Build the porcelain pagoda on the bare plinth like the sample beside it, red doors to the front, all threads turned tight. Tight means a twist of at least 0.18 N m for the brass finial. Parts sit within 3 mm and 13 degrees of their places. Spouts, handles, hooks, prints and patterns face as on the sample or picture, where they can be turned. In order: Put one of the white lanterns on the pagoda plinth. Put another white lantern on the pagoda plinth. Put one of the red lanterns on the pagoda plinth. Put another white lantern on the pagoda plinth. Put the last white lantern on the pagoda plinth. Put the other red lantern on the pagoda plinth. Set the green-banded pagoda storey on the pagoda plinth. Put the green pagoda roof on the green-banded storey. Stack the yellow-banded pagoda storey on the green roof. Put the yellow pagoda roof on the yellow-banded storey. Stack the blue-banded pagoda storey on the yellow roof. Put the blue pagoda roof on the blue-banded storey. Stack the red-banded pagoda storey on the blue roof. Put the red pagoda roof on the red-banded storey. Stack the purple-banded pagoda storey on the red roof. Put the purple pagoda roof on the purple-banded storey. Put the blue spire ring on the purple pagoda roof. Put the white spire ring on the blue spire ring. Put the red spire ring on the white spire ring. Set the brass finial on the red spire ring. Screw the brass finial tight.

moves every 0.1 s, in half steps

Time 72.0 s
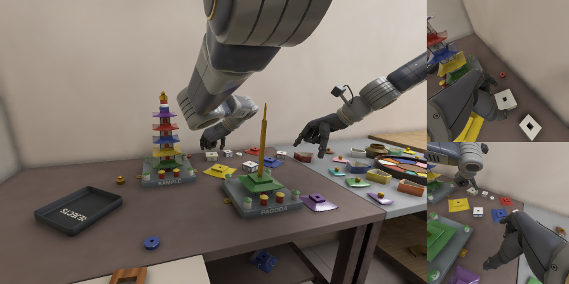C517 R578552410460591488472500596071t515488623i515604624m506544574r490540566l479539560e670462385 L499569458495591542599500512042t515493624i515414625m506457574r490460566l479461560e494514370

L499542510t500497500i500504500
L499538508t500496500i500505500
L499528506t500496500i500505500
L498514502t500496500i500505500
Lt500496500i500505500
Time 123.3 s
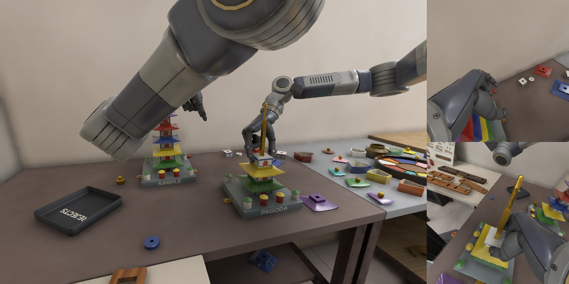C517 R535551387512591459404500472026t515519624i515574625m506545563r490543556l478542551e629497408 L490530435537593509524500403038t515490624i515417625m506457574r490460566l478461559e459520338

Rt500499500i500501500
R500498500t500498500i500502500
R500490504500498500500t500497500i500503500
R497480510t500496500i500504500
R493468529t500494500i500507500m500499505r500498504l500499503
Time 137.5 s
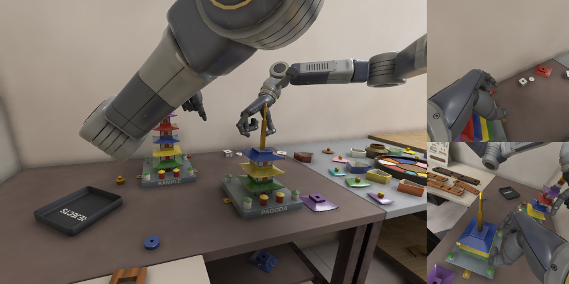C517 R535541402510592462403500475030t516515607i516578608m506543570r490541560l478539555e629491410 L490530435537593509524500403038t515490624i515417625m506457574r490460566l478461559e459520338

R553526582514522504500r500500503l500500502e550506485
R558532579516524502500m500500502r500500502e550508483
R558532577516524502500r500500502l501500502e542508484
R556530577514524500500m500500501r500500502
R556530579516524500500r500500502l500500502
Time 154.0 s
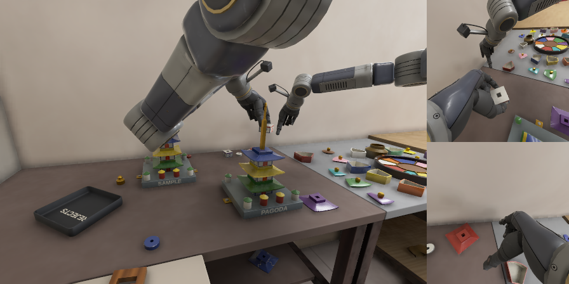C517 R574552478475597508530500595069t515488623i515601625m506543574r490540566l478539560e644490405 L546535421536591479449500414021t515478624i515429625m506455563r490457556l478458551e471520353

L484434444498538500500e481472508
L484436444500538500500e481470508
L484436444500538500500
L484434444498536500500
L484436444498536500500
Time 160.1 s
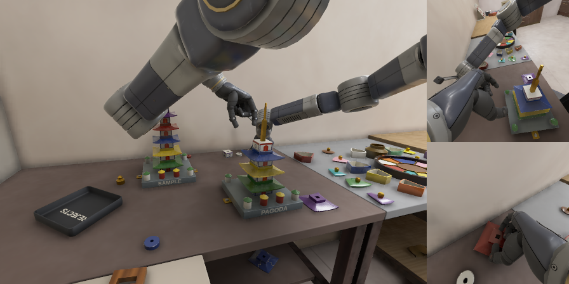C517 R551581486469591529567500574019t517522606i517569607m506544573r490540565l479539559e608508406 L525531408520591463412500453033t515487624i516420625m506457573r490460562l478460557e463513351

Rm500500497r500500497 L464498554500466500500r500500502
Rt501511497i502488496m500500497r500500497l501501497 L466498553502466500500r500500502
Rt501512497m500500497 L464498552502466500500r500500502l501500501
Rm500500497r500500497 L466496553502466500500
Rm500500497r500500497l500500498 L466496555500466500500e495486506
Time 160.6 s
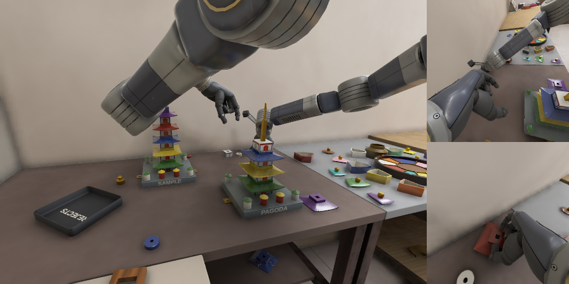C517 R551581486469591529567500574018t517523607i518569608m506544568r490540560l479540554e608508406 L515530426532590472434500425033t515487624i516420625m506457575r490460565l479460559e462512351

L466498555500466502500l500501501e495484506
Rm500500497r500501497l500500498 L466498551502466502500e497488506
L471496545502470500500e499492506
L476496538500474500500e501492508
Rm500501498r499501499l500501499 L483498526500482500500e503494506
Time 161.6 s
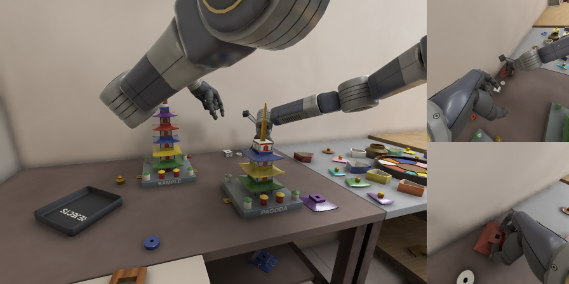C517 R551581486469591529567500574019t517523607i518569608m506545563r490542556l478542551e608509406 L505530441539591484461500408033t515487624i516420625m506457575r490460566l479461560e461508353

hold
hold
L504498498
hold
hold
hold
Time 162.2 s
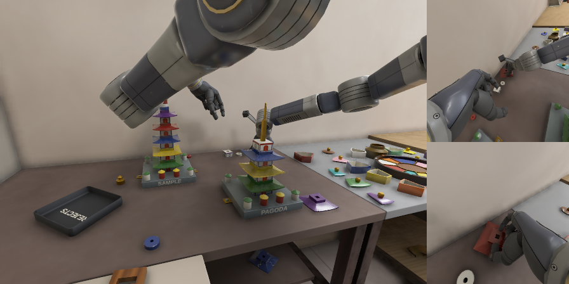C517 R551581486469591529567500574019t518523607i518569608m506545563r490542556l478542551e608509406 L506530441539591484461500408033t515487624i516420625m506457575r490460566l479461560e461508353

R500486498
R500470498e505482507
R501444492500498500500
R500426480500494500500
R495420455500486500500
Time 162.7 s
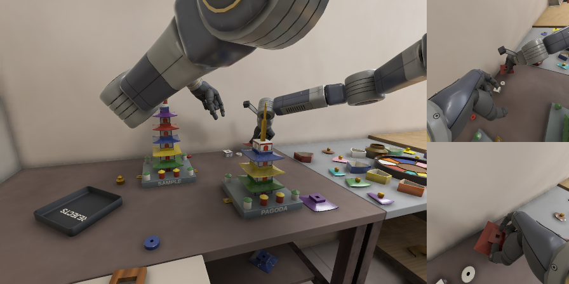C517 R550568483468591527564500576019t518523607i518569608m506545563r490542556l478542551e613504408 L506530441539591484461500408033t515487624i516420625m506457575r490460566l479461560e461508353

R492424431500478500500e562470507
R489428420500474500500e560468505
R487428416500474500500e552470502
R487430416498472500500e544474499
R487430418498472500500e538470498
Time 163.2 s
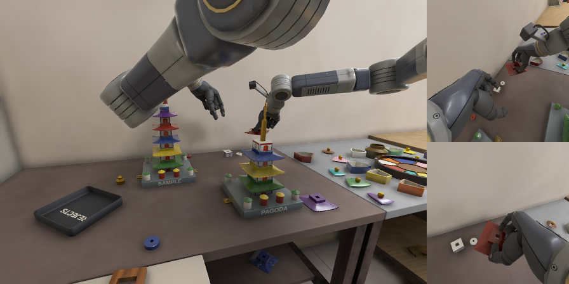C517 R547548461462591519544500590019t518523607i518569608m506545563r490542556l478542551e629496409 L506530441539591484461500408033t515487624i516420625m506457575r490460566l479461560e461508353

R487430418500474500500e532466500
R487428416500474500500e528468499
R487428416498472500500e524468499
R485428418498472500500e518466500
R485428418500474500500e510466501
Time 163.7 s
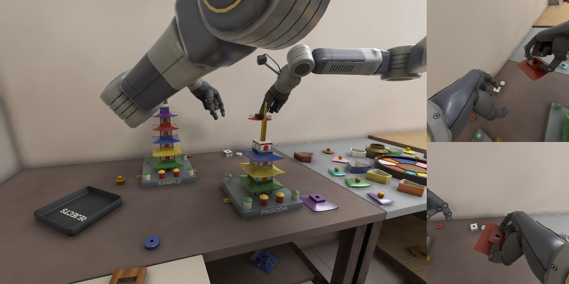C517 R543529438459591509520500598019t518523607i518569608m506545563r490542556l478542551e637486409 L506530441539591484461500408033t515487624i516420625m506457575r490460566l479461560e461508353

R485430416500474500500e508468501
R485432414498472500500e506470501
R484436412498472502500e500466502
R482444405500472502500
R483452402500472500500
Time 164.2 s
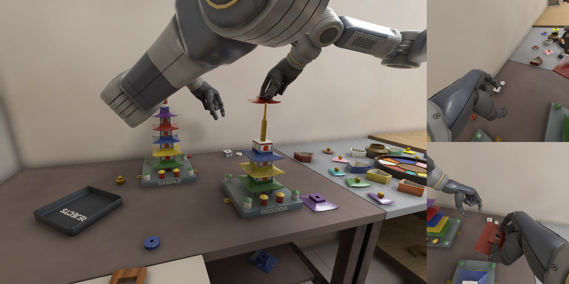C517 R539512413458591498494499600019t518523607i518569608m506545563r490542556l478542551e637477409 L506530441539591484461500408033t515487624i516420625m506457575r490460566l479461560e462508353

R481460399498472500500e473478507
R481470399498474500500e463476508
R484480406500476500500e459486508
R487488420500480500500e461494508
R492502449498488502500e475498503
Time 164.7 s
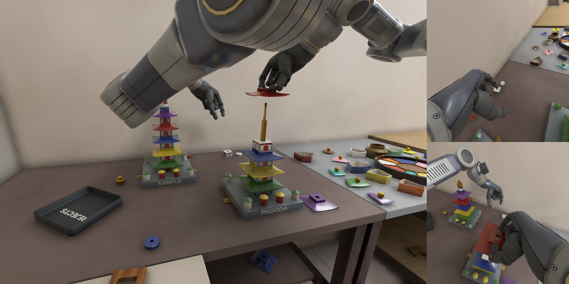C517 R535506388460591489473500596019t518523607i518569608m506545563r490542556l478542551e627472411 L506530441539591484461500408033t515487624i516420625m506457575r490460566l479461560e461508353

R497512474498494502500e492504501
R499510490500496500500e502508502
hold
hold
hold
R502504496 L502504500500496500500t500497500i499503500
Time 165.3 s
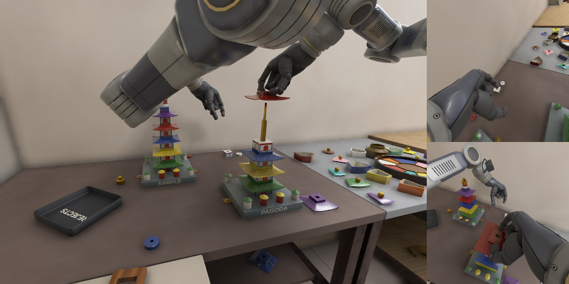C517 R535508387460591488471500596019t518523607i518569608m506545563r490542556l478542551e626473412 L506530441539591484461500408033t515487624i516420625m506457575r490460566l479461560e461508353

R504512496 L505512507500490500500t501494500i500505500m500500499l500500499
R502522498 L508526517500482500500t500497500i499503500m500500499
R502528500 L509536527500474500500t501493499i501507499
R502536498 L510546533500468500500t500501500i500499500m500500501
R502542496 L512550536500466502500m500500501
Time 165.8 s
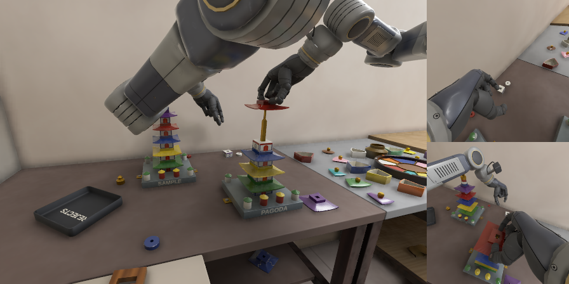C517 R535515386460591488471500596019t518523607i518569608m506545563r490542556l478542551e626477412 L507538447542590491480500402024t516480624i515426625m506457574r490460566l478461559e464512352

R502544496e506522499 L514552536502464500500
R502544498e508522499 L514552536502462500500
R500550498e506526499 L514552536502462500500
R500558498e502532496 L514552538500464500500
R502550498e506528497 L512552538500464500500
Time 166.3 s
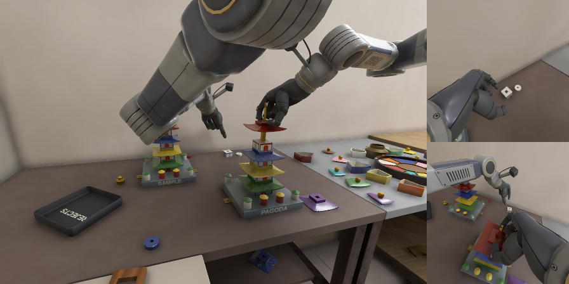C517 R535530386460591488471500596019t518523607i518569608m506545563r490542556l478542551e627485411 L511553459542590506514500401029t515483624i515423625m506457575r490460566l478461559e470517355

R502538498e504520496 L514552536502462502500
R500528498e504516498 L512548534502466502500
R500518496e502512498 L511540529502470500500
R500508498e500506498 L508528519500478500500
Re502500500 L505516511500486500500
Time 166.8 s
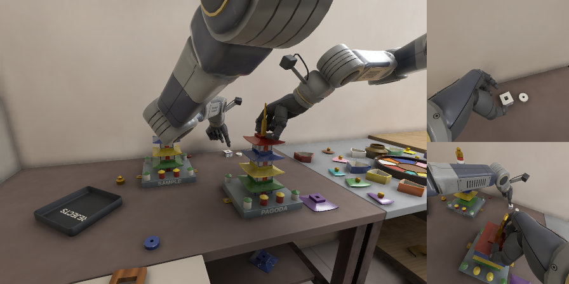C517 R535537386460591488471500596019t518523607i518569608m506545563r490542556l478542551e628489411 L514566468538591518542500409029t515483624i515423625m506457575r490460566l478461559e479519360

L502506504
hold
hold
Rt501509497i501491497r500501500 L504510498
Rt500503499i500497499r500501500 L508522501
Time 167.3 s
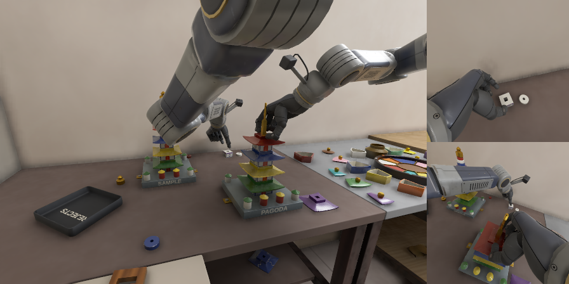C517 R535537386460591488471500596019t518523607i518569608m506545563r490542556l478542551e628489411 L514567469538591519545500411029t515483624i515423625m506457575r490460566l478461559e480520360

Rt500499500i500501500r500499500 L512536503
R502498498t500498500i500502500r500499500 L512542503t500496500i500504500
R506490499t500496501i500503500 L510536503t500495500i500505500
R514480502t499495501i500504500 L508526503t500495500i500505500
R531468507t498495500i499507500m500499505r500500503l500499503 L506514499t500496500i500505500
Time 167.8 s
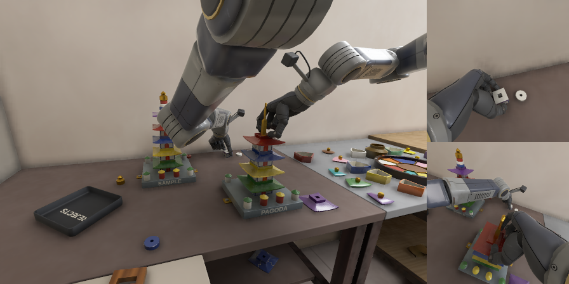C517 R536536387460591488471500596023t518520607i517572608m506545563r490542556l478542551e629487411 L516577470538591519545500411023t515480624i515426625m506457575r490460566l478461559e485522362

R547462511500498500500m500500506r500499504e572468482 Lt500496500i500505500e502494504
R551474510500492500500m500500507r500499507l501498506e588472471 Li500505500
R547490507500488500500i499501500m500500506r500499506l500499503 Lt500496500i499500500
R528498503m500499505e560526470 Lt500496499i500505499m500500499
Rl500500502e520564482 Lt501488497i502513496m500500497r500500498l501499498
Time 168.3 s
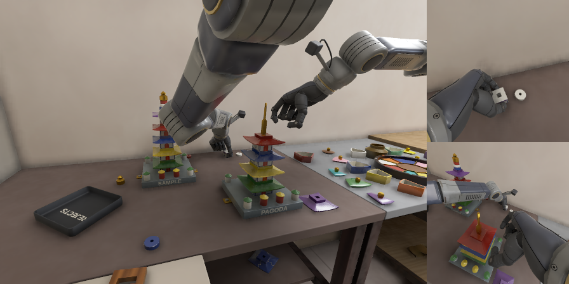C517 R548529390460591486466500594030t516516607i516578608m506544572r490541563l478540556e649485404 L517578470537591519545500411018t515476625i515429626m506457575r490460566l478461559e485520362

R498500498500500500500m500500502r500500502e506580485 Lt501481495i503522494r500500497
Re500582482 Lt502480494i503521493m500500497l501499497
R500498498500500500500l500500502e494574479 Lt502479494i503521494m500500497r500500497
R500498498e491574475 Lm500500497r500500497l500500498
Re487576472 Lm500500497l500500498
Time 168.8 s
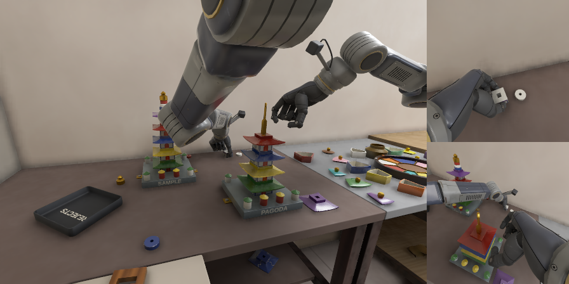C517 R548529390460590485465500594030t516516607i516578608m506544574r490540566l478539559e648506398 L517578470538591519545500411016t515475624i516432625m506456570r491460561l479460556e485521362

Rl501500501e483574468 Lm500500497r500500497l500500498
Re480570466
Rt500501500i500499500e478564465 Lm500500497r500499497l500499498
R508508497500490500500e507548456
R519520496500476500500t500504500i500496499m500500498r500500499l500500499e548524447 Lm500500497l500499498
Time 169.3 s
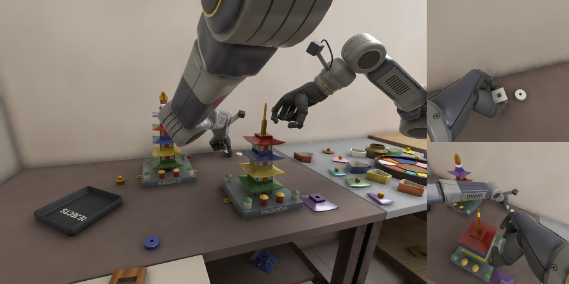C517 R548530389461591484462500593029t516516607i516577608m506544574r490540566l479539560e645524388 L517578470538591519545500411016t515475624i516432625m507456565r491459558l479459553e485521362

R523526494500468502500t500502499i500499499m499500500r500499500l500499500e569506441 Lm500499498r499499499l500499498
R523530492500466502500t501505499i501496499m500500499r500500499l500500499e567496443
R521532492500466502500t500500499i500500501m500500501r500500501l500500501
R521532494498464502500 Lm500499499r500499499
R521532494498464502500
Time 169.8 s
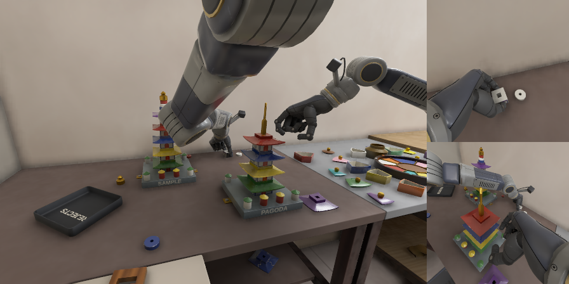C517 R555539388467590471435501576025t516519606i516575608m506544574r490540566l479539560e662523374 L517578470538591519545500411016t515475624i516432625m506455563r490458557l478458551e485521362

R519532494500466502500
R519532492500466502500
R521532492498464502500
R521532492498464500500
R519532492500464500500
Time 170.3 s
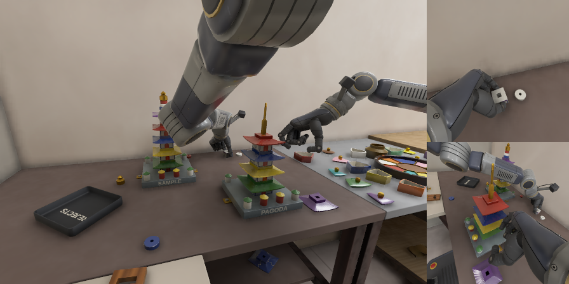C517 R561548386477589460414500550026t516519606i516575608m506544574r490540566l479539560e668518369 L517578470538591519545500411017t515475624i516432625m506455563r490458556l478458551e485521362

R519532492500464500500
R519532492498464500500e496494516
R519532492498464502500e492496517
R519532492498464502500
R517532490498466500500
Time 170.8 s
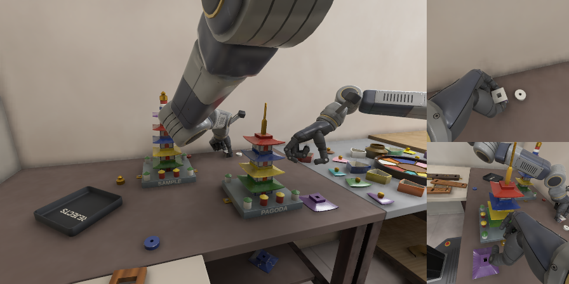C517 R566556384490588453402500522026t516519606i516575608m506544574r490540566l479539560e667518372 L517578470538591519545500411017t515475624i516432625m506455563r490458556l478458551e485521362

R517532492500466500500
R519532492500464500500
R519532492498464500500
R517530492498468500500
R515526492498472500500
